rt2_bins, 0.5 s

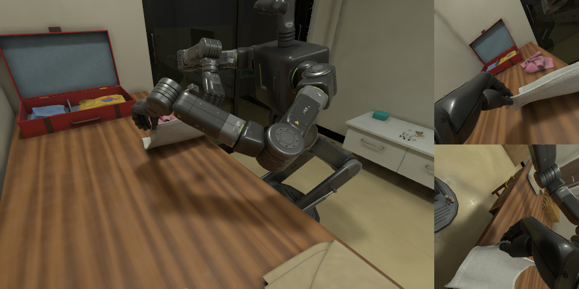R 375 33 129, 29 -14 -95, -17 97 -20, 0, tips 17 39 126, 22 54 126, 3 48 126, -13 47 121, -28 49 109. L 593 102 134, 4 -35 -93, -39 86 -34, 0, tips 16 -41 126, 22 -55 127, 4 -50 127, -12 -47 122, -27 -49 109. Base. Camera 617 836 471, -28 -82 -51, -95 32 0

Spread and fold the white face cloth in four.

0 118 169 90 119 125 127 255 128 128 128 128 128 128 128 128 128 128 128 128 128 128 128 118 169 89 109 124 129 255 128 128 128 128 128 128 128 128 128 128 128 128 128 128 128 128 128 128
